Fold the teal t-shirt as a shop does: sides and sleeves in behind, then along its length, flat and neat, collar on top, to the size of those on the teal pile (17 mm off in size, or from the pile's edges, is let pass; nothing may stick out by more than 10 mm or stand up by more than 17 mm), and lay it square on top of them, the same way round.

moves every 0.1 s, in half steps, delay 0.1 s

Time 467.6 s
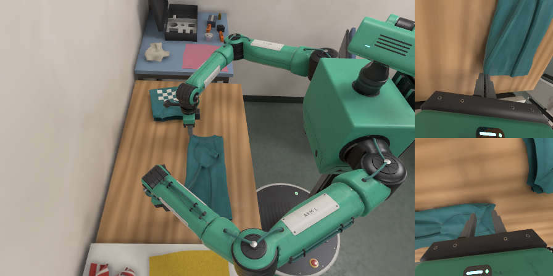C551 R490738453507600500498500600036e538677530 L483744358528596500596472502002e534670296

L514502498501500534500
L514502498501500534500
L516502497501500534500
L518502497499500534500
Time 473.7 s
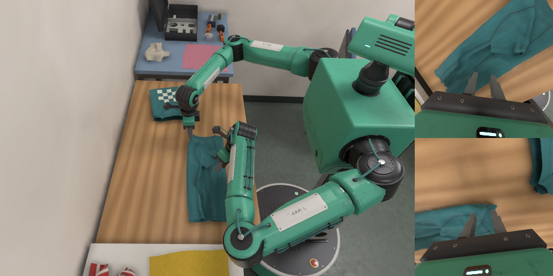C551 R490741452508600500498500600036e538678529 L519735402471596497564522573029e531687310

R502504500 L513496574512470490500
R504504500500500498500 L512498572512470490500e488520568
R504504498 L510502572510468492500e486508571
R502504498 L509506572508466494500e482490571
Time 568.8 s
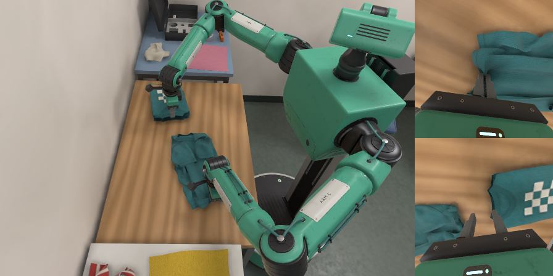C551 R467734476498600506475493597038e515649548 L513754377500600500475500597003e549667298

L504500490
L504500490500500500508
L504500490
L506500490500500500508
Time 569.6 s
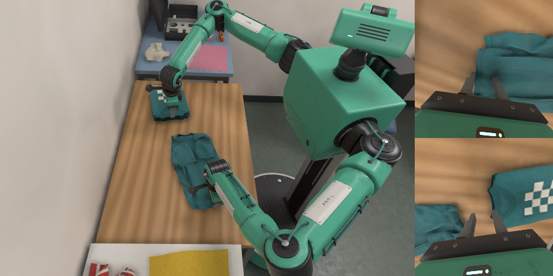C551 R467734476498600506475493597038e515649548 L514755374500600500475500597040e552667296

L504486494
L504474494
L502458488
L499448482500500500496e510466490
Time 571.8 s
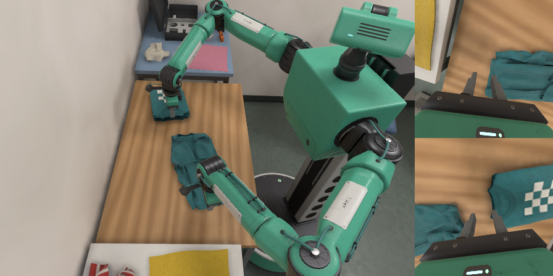C551 R467734476498600506475493597038e515649548 L508734361500600500475500597033e560655288

R526494447492494496500 L502500500
R532494435490494496500
R537496425488492496500
R541496421488492494500 L502498500
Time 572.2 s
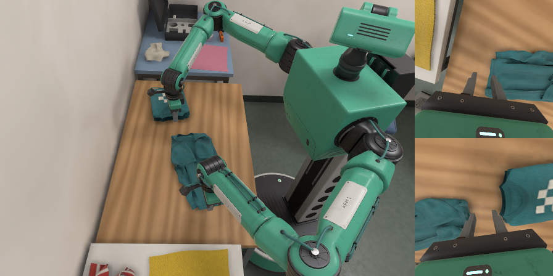C551 R472733467500600502472499596038e513650545 L508735361500600500475500597033e559655288

R543496418488492494500e475502461
R543498416488492496500e472502455
R545502410490492498500e468504445
R547508408494494498497e464508433
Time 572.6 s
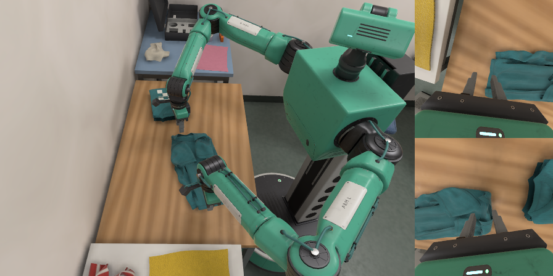C551 R480733450503600493466507594038e508650537 L508735361500600500475500597033e559655288

R549514406496494498497e463510427
R549518406496494498500e465514425
R543524418496494498500e472518433
R534530435494494500500e478522443 Le496496504
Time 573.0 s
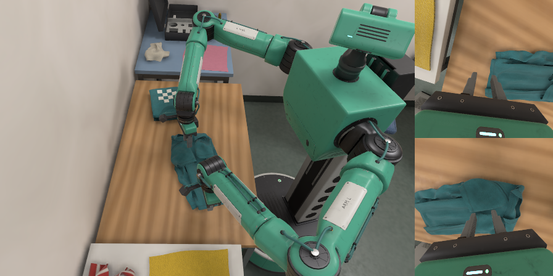C551 R489736431505599490462511592035e500652523 L508735361500600500475500597033e560656288

R521540463496494500500
R510542486
R504546498498498500500
R502542500
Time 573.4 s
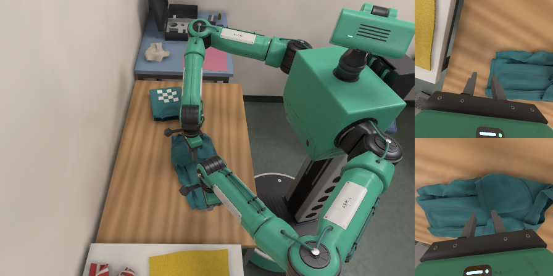C551 R494744421506599488459513590035e497656515 L508734361500600500475500597033e559655288

R502534502
R502522502
R502514502
R502510500
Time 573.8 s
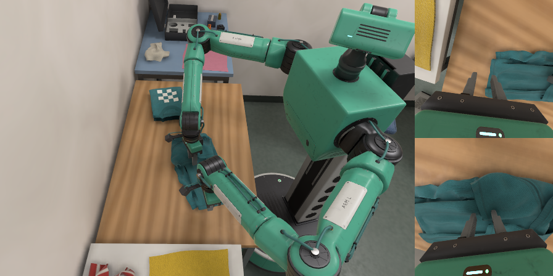C551 R494751421506599487458514590035e497661514 L508734361500600500475500597033e559655288

hold
hold
hold
R502500502500500500495
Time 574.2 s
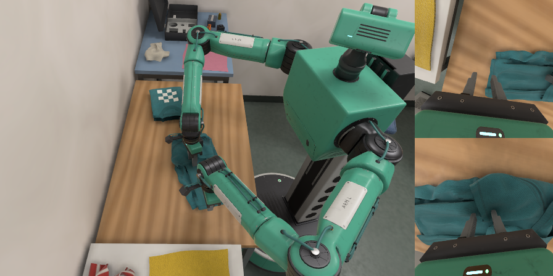C551 R494753421506599487458514590035e497662514 L508734361500600500475500597033e559655288

R500500504
R498502506500500500492
R498502508
R498500508500500500494
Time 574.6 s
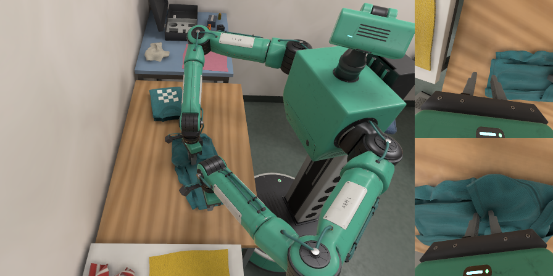C551 R494753422506599488458514590022e497662514 L508734361500600500475500597033e559655288

R498500508
R500500506500500500494
R500500506
R498500506500500500497
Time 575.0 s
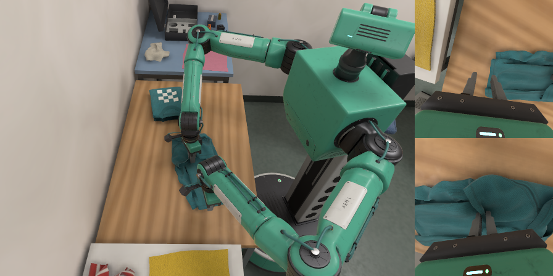C551 R493753423506599488458514590010e497662515 L508734361500600500475500597033e559655288

R498498508
R498498508500500500495
hold
R500500504
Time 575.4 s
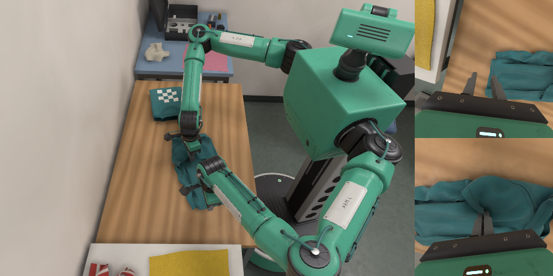C551 R493753425506599488458514590003e498662517 L508734361500600500475500597033e559655288

hold
R502498502
R502492502500498500500
R500486502502496502500
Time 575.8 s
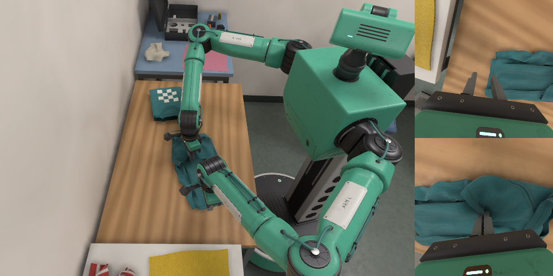C551 R493753425506599488458514590003e498662517 L508734361500600500475500597033e559655288

R500480504504492504500
R502474506506488504500e496478494
R502470510506484504500
R500468512504482504500
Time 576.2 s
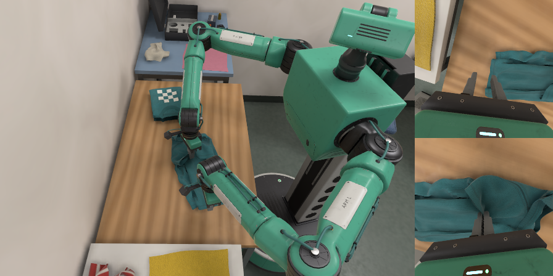C551 R492750426505599490453511588003e498659517 L508734361500600500475500597033e559655288

R500472514504480504500
R500474512504480504500
R500478510504484504500
R500484508502490502500
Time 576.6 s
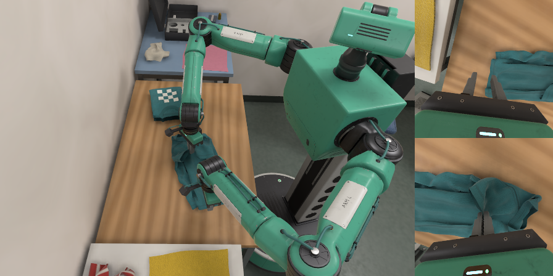C551 R492744428503600494441507581003e498655518 L508735361500600500475500597033e559654288

R500490506502494500500
hold
hold
hold
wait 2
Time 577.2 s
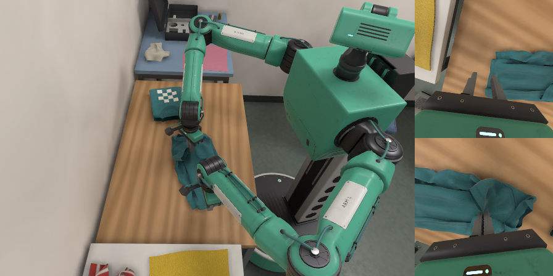C551 R492742429503600496438505578003e498653518 L508734361500600500475500597033e559654288

R504498502
hold
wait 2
R500490506500492502500
R498480510500484502500
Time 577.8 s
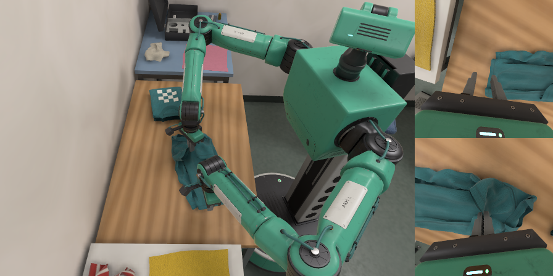C551 R492742430503600496438505578003e498653518 L508734361500600500475500597033e559654288

R494470514502478502500
R493464516502472502500
R489458518502466502500
R487456518504462502500e506474508
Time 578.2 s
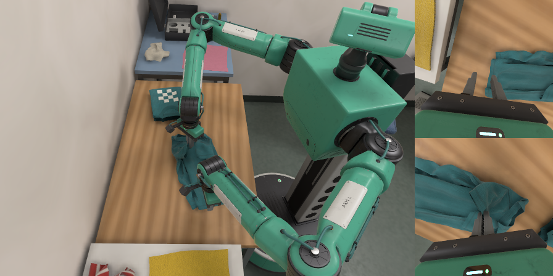C551 R491737432502600497427504568003e500650521 L508734361500600500475500597033e559654288

R483460517504462502500e506472508
R480464515504462504500
R478466513502464504500
R476470509502464504500
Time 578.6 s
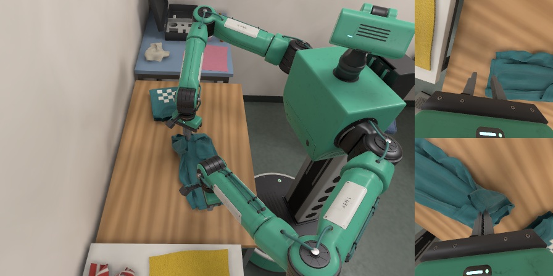C551 R487729436501600500411501545003e501645523 L508734361500600500475500597033e559655288

R472470507500462504500
R468472505500462504500
R466474503500464504500
R464476501500462504500
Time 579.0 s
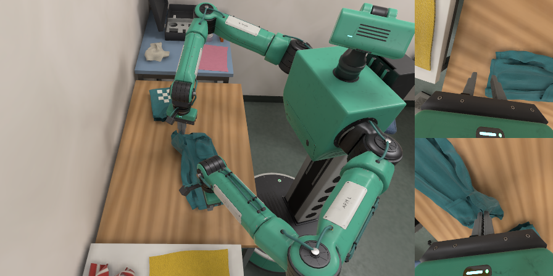C551 R481723437498600500402498520003e502643525 L508734361500600500475500597033e559655288

R462480499500462504500
R460484499500462504500
R458490499500462506500
R456496500500464506500
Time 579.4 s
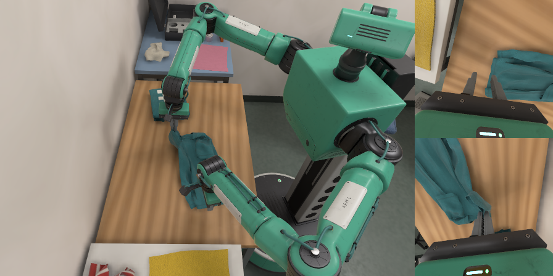C551 R474719437496600499400496497003e502643524 L508734361500600500475500597033e559655288

R452504496502464508500e491504480
R446510492502466510500e489504474
R444514490500466512500
R444518490500466510500
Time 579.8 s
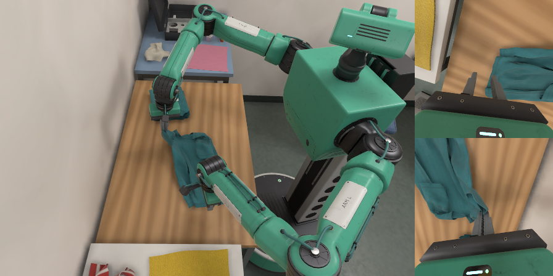C551 R462720436491600499406491468003e501643521 L508734361500600500475500597033e559655288

R448520490502466510500
R452522492502470510500
R456524492500474512500
R460528493500480510500
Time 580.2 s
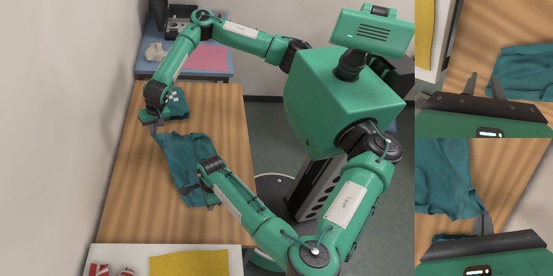C551 R451724434485599497417486447003e499647517 L508734361500600500475500597033e559655288

R462534495502482510500
R464540493502482510500
R468542493502482510500
R472538495500484508500
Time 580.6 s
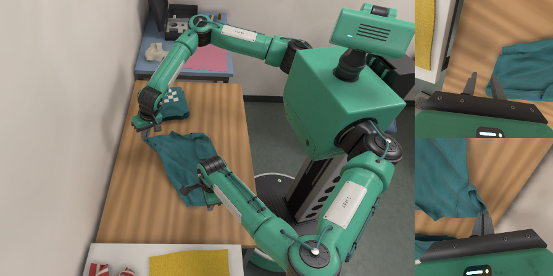C551 R442732432479598495426481435003e497651513 L508734361500600500475500597033e559655288

R478532497500486506500
R486524496500490506500
R496514498
hold
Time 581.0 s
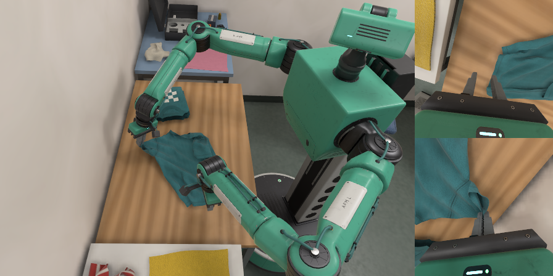C551 R437739431476597494434479428003e496656511 L508734361500600500475500597033e559655288

hold
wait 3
R500496500
hold
hold
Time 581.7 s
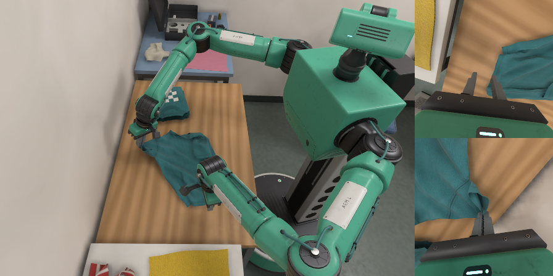C551 R436740431475597494434478428003e496656511 L508734361500600500475500597033e559655288

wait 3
L502498504
L501498516
L499498532498502500500
L498498550
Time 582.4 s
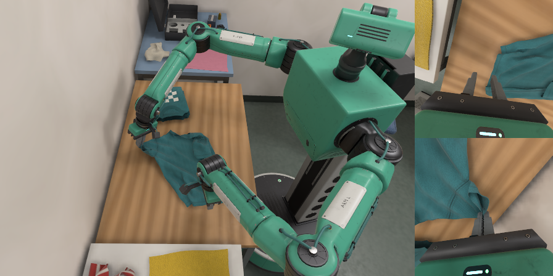C551 R436740431475597494434478428003e496656511 L508734362500600500475500597033e559655289

L494498566496502500500
L493498574496504500500e442500562
L493498580496504500500e442498566
L493498582496504500500e444498570
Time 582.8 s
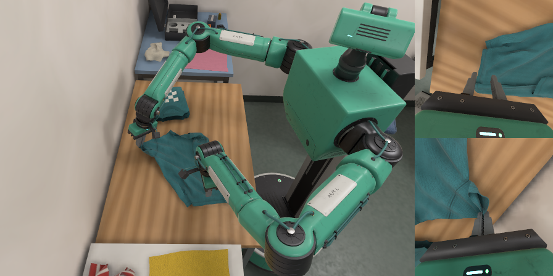C551 R436740431475597494434478428003e496656511 L506734375500600497477503597033e549655298

L493500582496502500500
L491498580496502500500
L491498580496504498503
L489502586496504498500
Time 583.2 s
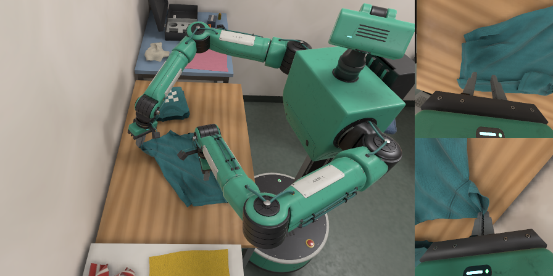C551 R436740431475597494434478428003e496656511 L504734394501600494479506598034e539655313

L487506593494504500500e455506596
Re498498492 L487512596494504500500e460510601
L487518596494504500500e466516601
L489524584496504500500e471522593
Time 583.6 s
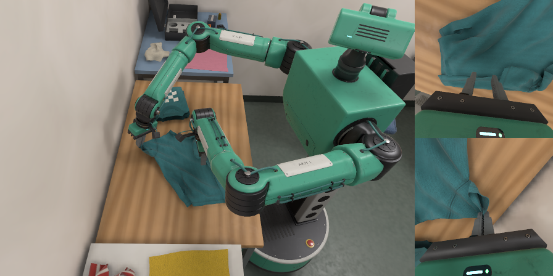C551 R436740431475597494434478428003e496656511 L501736411502599490482510598036e529656332

L490530566496506500500
L493536538496504500500
L498542514498502500500
L502544500
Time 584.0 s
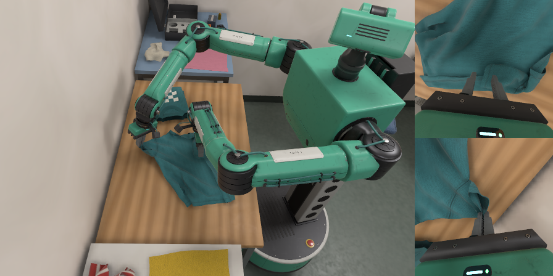C551 R436740432475597493434478428003e496655510 L499742426502599486485514598036e525661349

L502542500
L502534500
L502522500
L502514498
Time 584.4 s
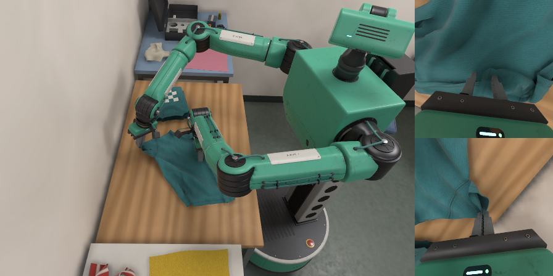C551 R436740431475597494434478428003e496655510 L499752426502599486485514598036e525667351

L502508498
hold
hold
L502500502500500500494
L500500504500500500488
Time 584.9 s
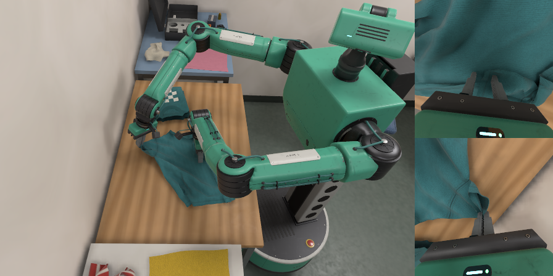C551 R436740431475597494434478428003e496655510 L499754426502599486485514598036e525668351

L500500506
L502500506500500500493
L502500506
L502500506500500500494
